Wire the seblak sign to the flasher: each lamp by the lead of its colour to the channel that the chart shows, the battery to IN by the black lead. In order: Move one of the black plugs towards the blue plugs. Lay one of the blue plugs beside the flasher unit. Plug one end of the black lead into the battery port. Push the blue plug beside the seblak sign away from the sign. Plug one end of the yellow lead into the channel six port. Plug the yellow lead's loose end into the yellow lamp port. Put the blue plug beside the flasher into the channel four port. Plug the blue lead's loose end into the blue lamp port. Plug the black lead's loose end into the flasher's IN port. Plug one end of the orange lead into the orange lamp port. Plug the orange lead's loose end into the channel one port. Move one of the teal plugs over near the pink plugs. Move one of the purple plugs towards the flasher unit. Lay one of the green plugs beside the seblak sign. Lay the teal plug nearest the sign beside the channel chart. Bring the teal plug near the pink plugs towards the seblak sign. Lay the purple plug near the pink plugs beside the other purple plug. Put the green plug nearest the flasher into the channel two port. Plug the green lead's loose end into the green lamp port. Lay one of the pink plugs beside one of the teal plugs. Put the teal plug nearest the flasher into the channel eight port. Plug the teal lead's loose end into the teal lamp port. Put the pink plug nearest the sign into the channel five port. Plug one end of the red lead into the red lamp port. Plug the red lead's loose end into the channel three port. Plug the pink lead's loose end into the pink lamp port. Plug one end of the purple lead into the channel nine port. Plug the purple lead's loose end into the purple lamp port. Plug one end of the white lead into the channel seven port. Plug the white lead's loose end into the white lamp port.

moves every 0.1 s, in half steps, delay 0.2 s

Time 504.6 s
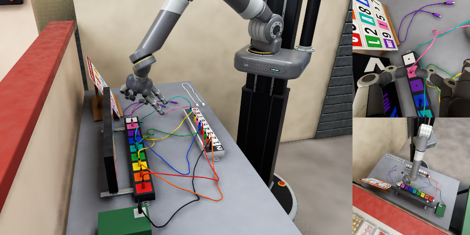C529 R452645554484589542593528477016t500479658i530625657m500519661r470624657e525508546

R506498552460562494500
R507500550464560488500
R506500548467560484500
R507502550469562481500
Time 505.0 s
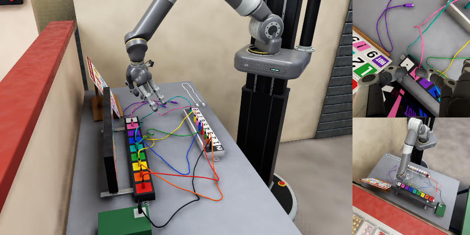C529 R454645565500598517571512430016t500479658i530625657m500519661r470624657e521506568

R508502551472564477500
R505502550475562474500
R506502548478560470500
R506504548480560465500
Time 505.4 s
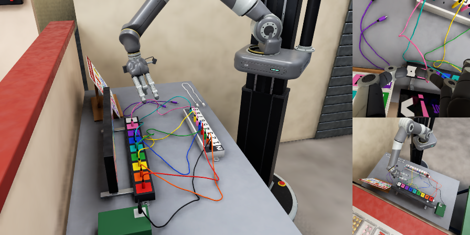C529 R456645575517598492529487405016t500479658i530625657m500519661r470624657e517512584

R507504550483560462500
R508504551485558456500
R509504549489554455500
R508504542492546458500
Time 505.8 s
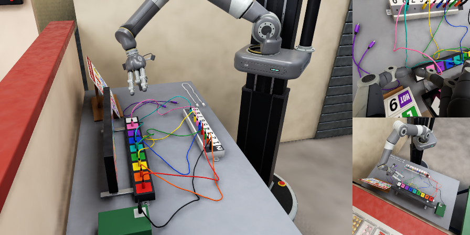C529 R457645585533588467478473406016t500479658i530625657m500519661r470624657e511525597

R507504534494536461500
R505504526496524471500
R505504515496514482500
R502502505499506492500
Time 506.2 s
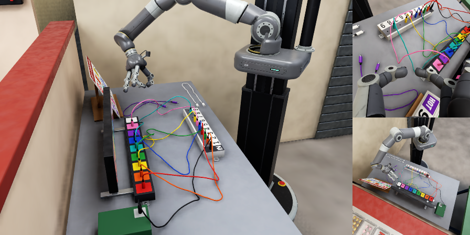C529 R459645594544574449442480421016t500479658i530625657m500519661r470624657e507540604

hold
hold
hold
B495500500
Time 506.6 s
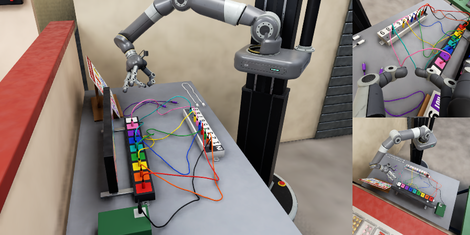C529 R459645595545571446438482424016t500479658i530625657m500519661r470624657e506542605

B482500500
B467500499
B456500497
B452500497
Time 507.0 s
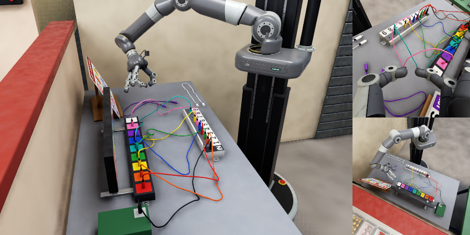C529 R463645600546571447438483423016t500479658i530625657m500519661r470624657e510542611

B456500498
B467500498
B483500499
hold
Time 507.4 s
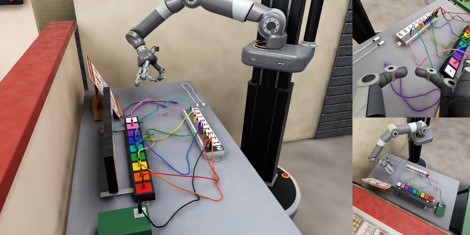C529 R473645618545571446438482424016t500479658i530625657m500519661r470624657e520542628

hold
R501500497
hold
hold
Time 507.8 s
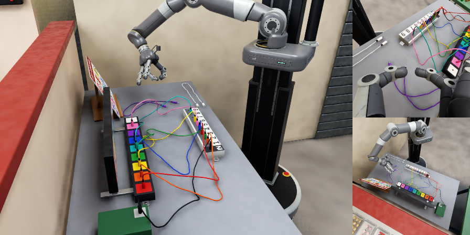C529 R474645618545571446438482424016t500479658i530625657m500519661r470624657e521542629

hold
R498524501 B500500500
R495548504
R494558505
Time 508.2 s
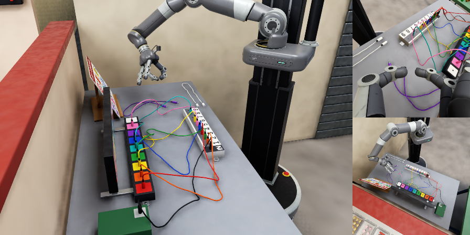C529 R474647618545571447438482424016t500479658i530625657m500519661r470624657e520544629

R493556503
R495554502500500500500
R494554505
R494556505
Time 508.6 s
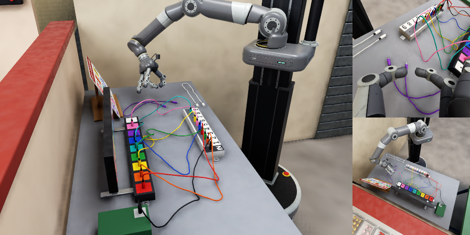C529 R472660619546571446438483424016t500479658i530625657m500519661r470624657e518556630

R495552502
R496530502
R498508501
hold
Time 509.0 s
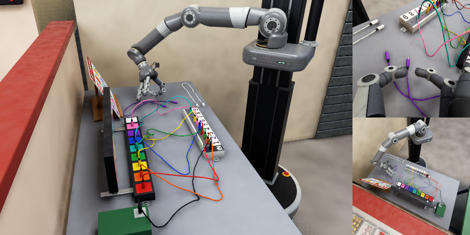C529 R471670620546570446438483424016t500479658i530625657m500519661r470624657e517567630

hold
R516518486503500501500
R531536475503500503500
R532542473
